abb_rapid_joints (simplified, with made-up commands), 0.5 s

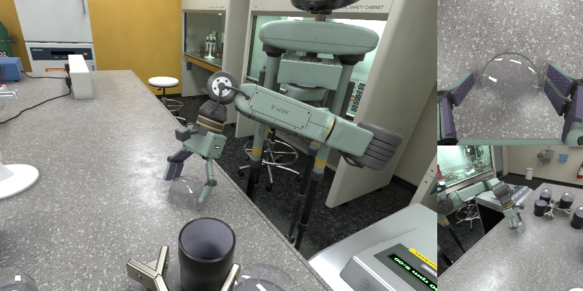R joints -30 96 72 115 98 91 -57, 694 -246 27, 37 -20 -91, -47 -88 0, 103. Torso joints 587. Camera 1141 -62 388, -86 -22 -45, -28 96 7
MoveAbsJ [-29.7,96.1,71.5,114.5,97.9,90.7,-56.8], v10, fine, tool0;
g_MoveTo 102.9;
Set_torso [587.0];

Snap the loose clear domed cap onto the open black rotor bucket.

MoveAbsJ [-29.8,95.8,72.0,114.8,98.3,90.3,-56.9], v10, fine, tool0;
g_MoveTo 76.8;
